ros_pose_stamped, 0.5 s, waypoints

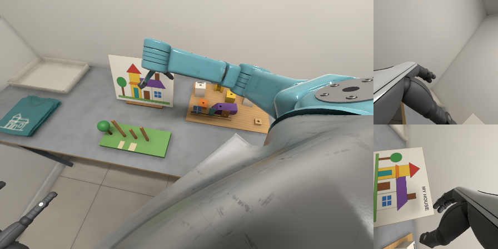R 533 -281 273, 10 -46 -88, 97 -16 20, 62, tips 15 8 124, 21 85 125, 4 85 125. L 366 232 277, 69 -73 -1, -71 -66 -25, 96, tips 15 12 123, 21 -106 124, 4 -106 125. Base. Head -38 58. Camera 99 -42 643, 42 -33 -85, -62 -79 0
right_pose: {position: {x: 0.5329, y: -0.2810, z: 0.2728}, orientation: {x: 0.754, y: 0.610, z: -0.109, w: 0.219}}
right_gripper: {position: 0.0618}
right_thumb: {thumb_x: 0.0149, thumb_y: 0.0083, thumb_z: 0.1245}
right_index: {index_x: 0.0210, index_y: 0.0850, index_z: 0.1252}
right_middle: {middle_x: 0.0043, middle_y: 0.0852, middle_z: 0.1251}
left_pose: {position: {x: 0.3664, y: 0.2317, z: 0.2770}, orientation: {x: 0.610, y: -0.362, z: 0.677, w: 0.195}}
left_gripper: {position: 0.0960}
left_thumb: {thumb_x: 0.0151, thumb_y: 0.0119, thumb_z: 0.1231}
left_index: {index_x: 0.0212, index_y: -0.1056, index_z: 0.1243}
left_middle: {middle_x: 0.0041, middle_y: -0.1061, middle_z: 0.1253}
base: {forward: 0.0000, left: 0.0000, turn_left: 0.000}
head: {pan: -0.664, tilt: 1.013}

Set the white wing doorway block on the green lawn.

right_pose: {position: {x: 0.5363, y: -0.4340, z: 0.2075}, orientation: {x: 0.866, y: 0.463, z: -0.152, w: 0.116}}
right_gripper: {position: 0.0619}
right_thumb: {thumb_x: 0.0151, thumb_y: 0.0080, thumb_z: 0.1245}
right_index: {index_x: 0.0210, index_y: 0.0848, index_z: 0.1252}
right_middle: {middle_x: 0.0043, middle_y: 0.0853, middle_z: 0.1251}
left_pose: {position: {x: 0.3665, y: 0.2315, z: 0.2770}, orientation: {x: 0.610, y: -0.362, z: 0.677, w: 0.195}}
base: {forward: 0.0001, left: 0.0001, turn_left: 0.000}
